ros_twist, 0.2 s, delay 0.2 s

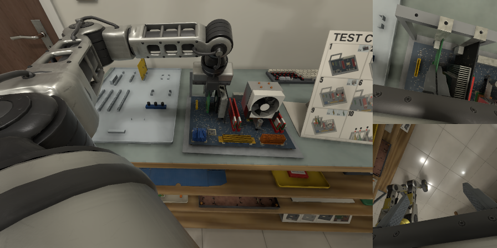R 331 -440 272, 0 0 -100, 0 -100 0, 110. L 468 338 75, 29 26 -92, 69 -73 1, 1. Base. Head 46 45. Camera 93 57 374, 49 52 -70, 72 -69 0

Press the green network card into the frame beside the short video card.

right_twist: {linear: {x: 0.000, y: 0.000, z: 0.000}, angular: {x: 0.00, y: 0.00, z: 0.00}}
right_gripper: {position: 0.110}
left_twist: {linear: {x: -0.001, y: -0.001, z: 0.069}, angular: {x: 0.00, y: -0.01, z: 0.02}}
left_gripper: {position: 0.000}
cmd_vel: {linear: {x: 0.000, y: 0.000}, angular: {z: 0.00}}
head: {pan: 0.00, tilt: 0.00}
